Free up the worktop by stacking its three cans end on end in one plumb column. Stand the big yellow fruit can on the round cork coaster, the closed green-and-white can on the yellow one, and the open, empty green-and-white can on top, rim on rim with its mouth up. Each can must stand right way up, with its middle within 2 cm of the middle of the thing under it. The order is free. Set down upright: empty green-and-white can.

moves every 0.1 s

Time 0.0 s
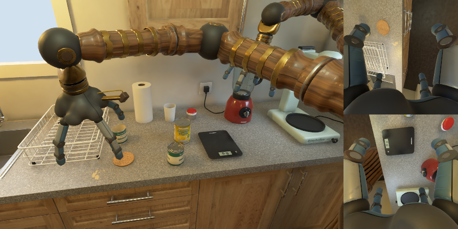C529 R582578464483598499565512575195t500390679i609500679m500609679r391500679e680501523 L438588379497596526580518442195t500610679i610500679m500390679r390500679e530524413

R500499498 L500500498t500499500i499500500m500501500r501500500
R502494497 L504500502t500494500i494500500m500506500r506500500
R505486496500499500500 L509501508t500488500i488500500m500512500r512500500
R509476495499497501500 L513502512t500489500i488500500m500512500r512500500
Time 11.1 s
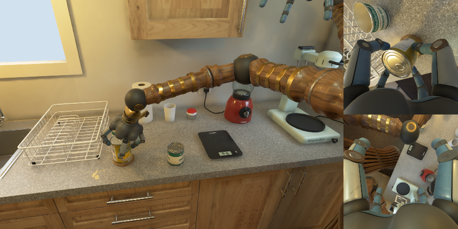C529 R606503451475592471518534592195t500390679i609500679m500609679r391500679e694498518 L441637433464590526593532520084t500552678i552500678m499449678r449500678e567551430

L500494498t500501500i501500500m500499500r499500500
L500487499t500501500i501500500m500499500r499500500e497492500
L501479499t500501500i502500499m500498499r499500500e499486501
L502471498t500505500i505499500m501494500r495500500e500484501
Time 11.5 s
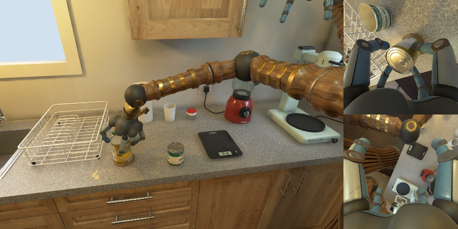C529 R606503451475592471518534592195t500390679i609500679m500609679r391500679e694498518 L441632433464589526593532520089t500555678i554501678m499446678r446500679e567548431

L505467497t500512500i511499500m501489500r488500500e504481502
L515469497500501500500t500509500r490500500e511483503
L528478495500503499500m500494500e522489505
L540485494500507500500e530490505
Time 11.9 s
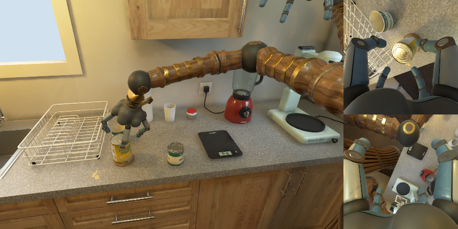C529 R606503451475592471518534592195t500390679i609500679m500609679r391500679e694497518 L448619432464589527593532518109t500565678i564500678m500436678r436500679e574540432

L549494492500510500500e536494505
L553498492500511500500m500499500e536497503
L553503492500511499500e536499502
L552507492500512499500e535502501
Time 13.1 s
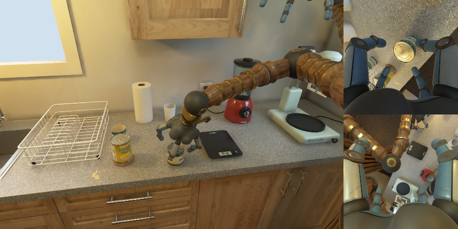C529 R606503451475592471518534592195t500390679i609500679m500609679r391500679e694497518 L503634428478589540592532478110t500565678i565500678m500435678r435500678e613547432

L501514502
L500506501
hold
hold
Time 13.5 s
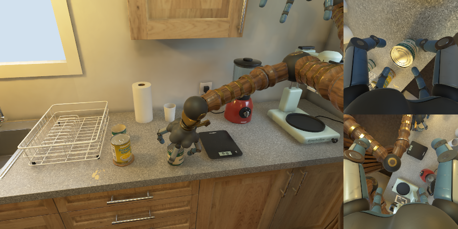C529 R606503451475592471518534592195t500390679i609500679m500609679r391500679e694498518 L503638429479589540592532478110t500565678i565500678m500435678r435500678e613550432

hold
L500506499t500498500i498500500m500502500r502500500
L499513499t500492500i492500500m500508500r508500500
L500516499t500489500i488500500m500511500r512500500
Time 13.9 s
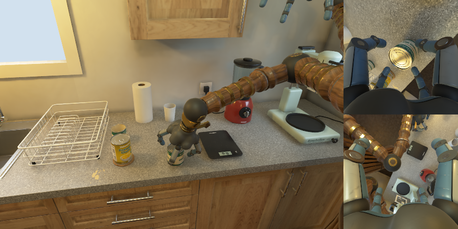C529 R606503451475592471518534592195t500390679i609500679m500609679r391500679e694498518 L503641429479589540592532477105t500562678i562500678m500438678r437500679e613552432

L500514499t500489500i489500500m500511500r512500500
L501511498t500489500i489500500m500511500r512500500
L500507498t500489500i489500500m500511500r511500500
Lt500490500i489500500m500511500r511500500
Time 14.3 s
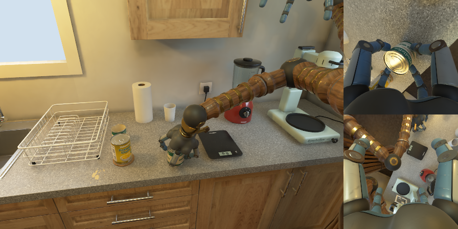C529 R606503451475592471518534592195t500390679i609500679m500609679r391500679e694498518 L503646429479589540592532478077t500547679i549500679m500451679r452500679e613556431

Lt500498499i494500498m500505498r505500498
Lt500488494i480500492m500520492r519500492
Lt500478490i467500485m500533485r532500485
Lt500476490i464500484m500536484r534500484
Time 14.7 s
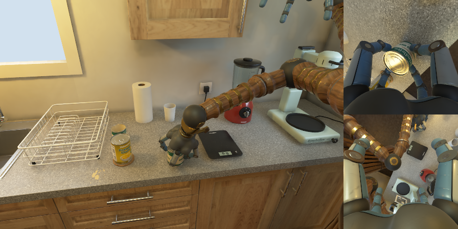C529 R606503451475592471518534592195t500390679i609500679m500609679r391500679e694498518 L503647429479589540592532477073t500546678i547500678m500453678r455500678e612556431

Li465500484m501535485
L501498498m501534485
L501490498e502492501
L500479499e502484502
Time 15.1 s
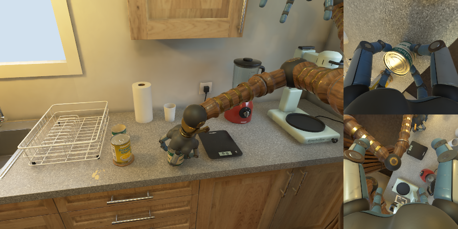C529 R606503451475592471518534592195t500390679i609500679m500609679r391500679e694498518 L503645429479589540592532477072t500546678i546500678m499454677r455500678e613554431

L497465499500498501500e503476502
L493454499500496500500e500471502
L484450499500493500500e492469502
L475452500500491500500e486467502
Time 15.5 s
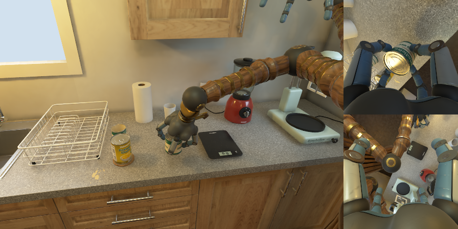C529 R607503451475592471518534592195t500390679i609500679m500609679r391500679e694497518 L499628429476589539593532483072t500546678i546500678m499454677r455500678e612542432

L465459501500490500500
L458464501500489500500
L453472501500489500500
L450477501500490500500e463491502
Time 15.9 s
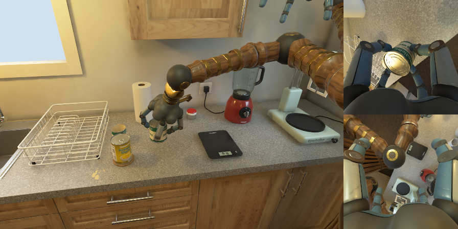C529 R606503451475592471518534592195t500390679i609500679m500609679r391500679e694497518 L481613430471590534595531498072t500546678i546500678m499454677r455500678e600534434

L449482501500490500500e458493500
L448485501500489500500e460497499
L449489502500490501500e459499497
L451491502501491501500i466500485m502533486
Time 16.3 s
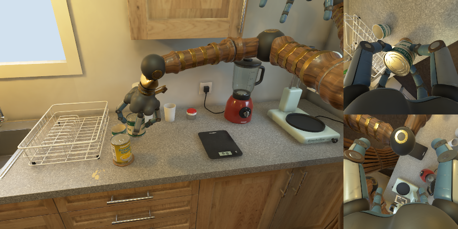C529 R606503451475592471518534592195t500390679i609500679m500609679r391500679e694498518 L458607431467590528595530512072t500546678i546500678m499454677r455500678e582531433

L458496501501493501500
L466501499500496501500
L479506499501498501500
L490508499
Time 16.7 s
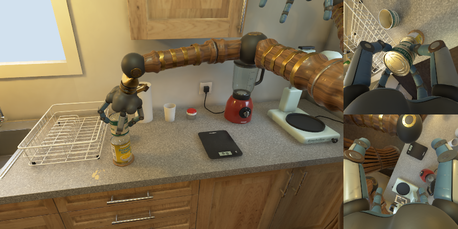C529 R606503451475592471518534592195t500390679i609500679m500609679r391500679e694498518 L442608432466590525593530519072t500546678i546500678m499454677r455500678e569534431

L498505499
hold
hold
hold
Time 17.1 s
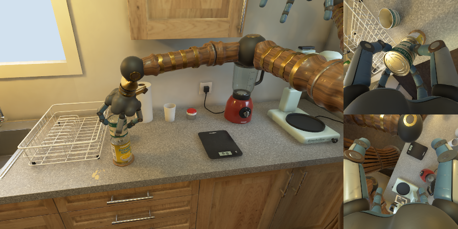C529 R607503451475592471518534592195t500390679i609500679m500609679r391500679e694498518 L442610432465590526593531520072t500546678i546500678m499454677r455500678e568535431

hold
hold
L500505499e499504500
L500511500e498507500
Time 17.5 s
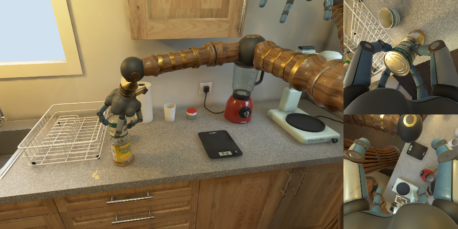C529 R606503451475592471518534592195t500390679i609500679m500609679r391500679e694497518 L441611432465590526593531520072t500546678i546500678m499454677r455500678e568536431

L500512500e497507499
L500511499e498507500
L501507498m503533486e498507499
L501502498e499504500
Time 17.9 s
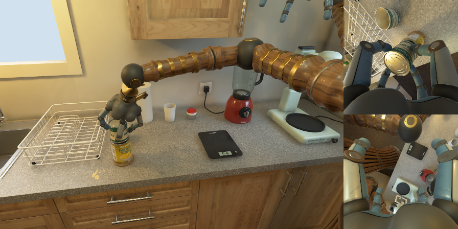C529 R606503451475592471518534592195t500390679i609500679m500609679r391500679e694497518 L441616433465590526593531519072t500546678i546500678m499454677r455500678e568538431

Le499505500
hold
L500500498
hold
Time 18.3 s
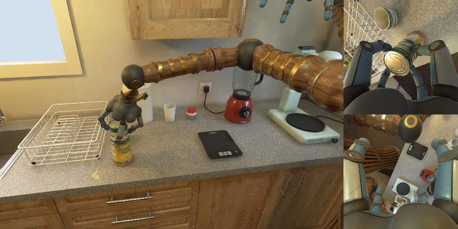C529 R607503451475592471518534592195t500390679i609500679m500609679r391500679e694497519 L441617433465590526593531520072t500545678i546500678m500454677r455500678e568539431

L500501499t500482493i474500490m502526490r526501490
L500500499t500494498i491500497m501509497r509500497
L500498498t500501500i500500501m500500501r499500500
L500497498t500501500i501500500m500499500r499500500
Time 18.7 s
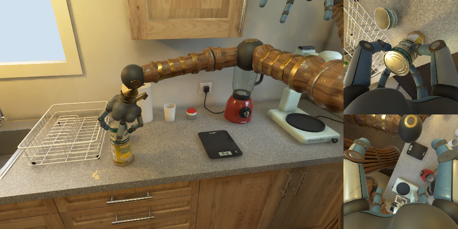C529 R606503451475592471518534592195t500390679i609500679m500609679r391500679e694497519 L441616433465590526593530519075t500547678i548500678m500452678r454500678e568539431

L501494498t500501500i501500500m500499500r499500500
L501487499t500502500i501500500m500498500r498500500
L500479499t500506500i505500500m500495500r493500500
L500468499t500512500i512500500m500488500r487500500e499483499
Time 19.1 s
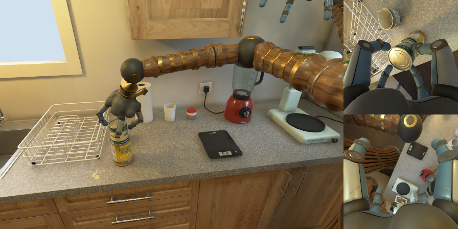C529 R606503451475592471518534592195t500390679i609500679m500609679r391500679e694497519 L441610433465590526593531520085t500552678i552501679m500448678r448500678e568536431

L501460500t500514500i515499500m500486500r485500500e501478499
L501456507500497500500e504478499
L502459516500494500500t500505500
L503470528501491500500t500502501m500497501r497500501
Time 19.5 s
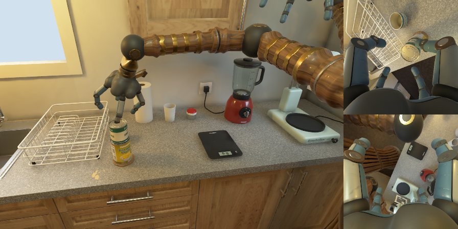C529 R606503451475592471518534592195t500390679i609500679m500609679r391500679e694497518 L442592438463590524592531525109t500565678i565500679m500436678r436500678e571527431

L503482538502489500500
L502498543502487500500e508510503
L500510543502486501500e505517503
L497524538502486501500e498525502
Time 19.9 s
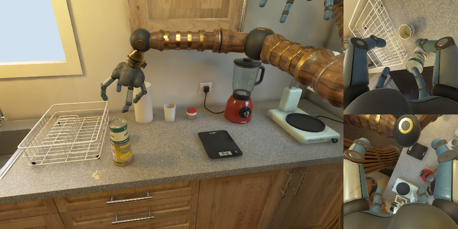C529 R606503451475592471518534592195t500390679i609500679m500609679r391500679e694497519 L442593457459589518585530544111t500565679i565500679m500434679r434500679e575530432

L494536531502486501500e494531500
L490543523503486501500e488531499
L488547516503486501500
L487547511503486501500
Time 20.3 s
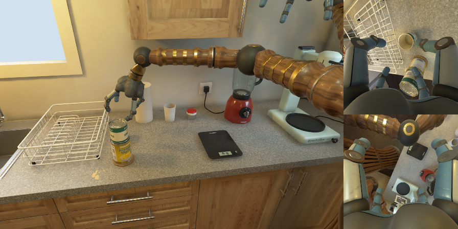C529 R606503451475592471518534592195t500390679i609500679m500609679r391500679e694498518 L437612467455589511572529563111t500565679i565500679m500434679r434500679e571543432

L487548507503486501500e480533493
L488545503503488500500e480528491
L490540502502491500500e479524491
L491534500502494500500
